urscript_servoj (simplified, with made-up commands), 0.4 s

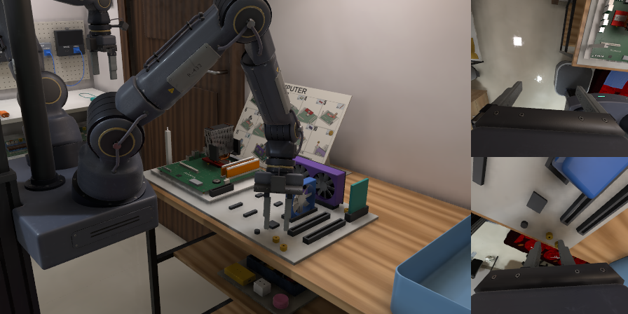R joints 26 37 3 109 -53 53 -18, 342 -396 813, -30 -24 -93, 63 -78 0, 34. L joints -4 -8 -15 110 -23 75 -5, 315 347 1073, 0 0 -100, 0 -100 0, 110. Torso joints 512. Base. Camera -345 -1014 1315, 63 70 -34, 74 -67 0
right: servoj([0.4485, 0.6529, 0.0576, 1.9039, -0.9316, 0.9204, -0.3127])
right: rq_move(177)
left: servoj([-0.0749, -0.1401, -0.2600, 1.9160, -0.3936, 1.3147, -0.0917])
left: rq_move(0)
set_torso([0.512])
set_base([0.000, 0.000, 0.0000])

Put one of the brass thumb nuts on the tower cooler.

right: servoj([0.4523, 0.7272, 0.0293, 1.8886, -0.9721, 0.8635, -0.2711])
set_base([0.000, 0.000, 0.0001])
